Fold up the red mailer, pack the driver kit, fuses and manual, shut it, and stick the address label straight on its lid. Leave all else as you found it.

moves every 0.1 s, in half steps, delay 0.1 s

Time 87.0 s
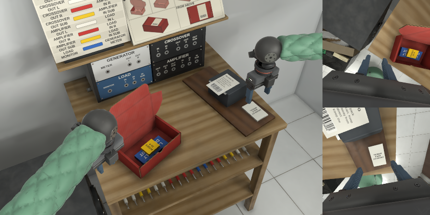C547 R585722462500600500586500552081e709655444 L453705379488599512569500572034e420641252

hold
hold
hold
hold
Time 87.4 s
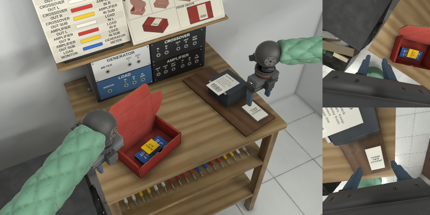C547 R586726463500600500586500552081e710656444 L452705379488599512569500572034e420641252

R499498497
R498496495
R498496495
hold
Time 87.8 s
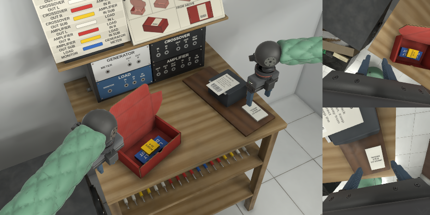C547 R585726463500600500586500552081e710656444 L453705379488599512569500572034e420641252

R499496497
hold
R499506497
R498548499
R498588499
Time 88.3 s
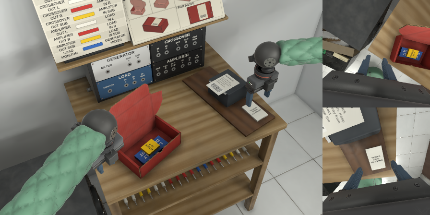C547 R585727463500600500586500552081e709656444 L453705379488599512569500572034e420641252

R498580499
R499548497500498500497
R501516498
hold
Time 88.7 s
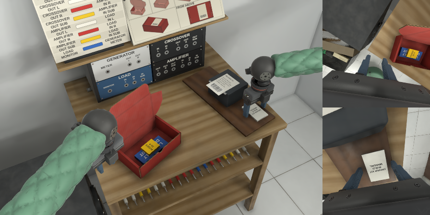C547 R585742463501600500585500552081e707659446 L453706379488599512569500572034e420641252

R501496496500502500497
hold
R501498498500500500497
hold
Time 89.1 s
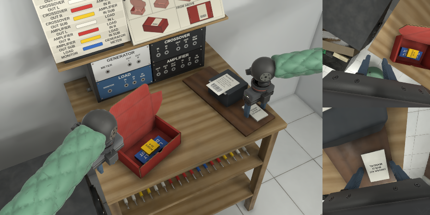C547 R585742463500600500586500552072e707660446 L453705379488599512569500572034e420641252

R501496498502500501497
hold
R499496497500500500497
hold
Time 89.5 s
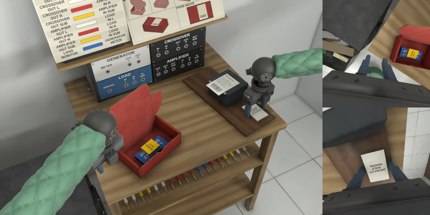C547 R585742463500600501586500552066e707660446 L453705379488599512569500572034e420641252

R501496498500500500497
R501496498
R501496498500500500497
hold
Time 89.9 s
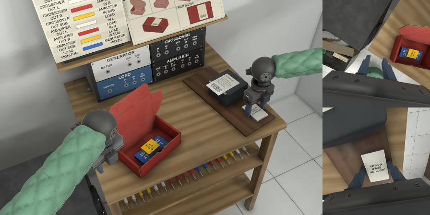C547 R585742463500600500585500552060e707660446 L453705379488599512569500572034e420641252

R499496497500500500497
hold
R501498498500500500497
hold
R501496496500500500497
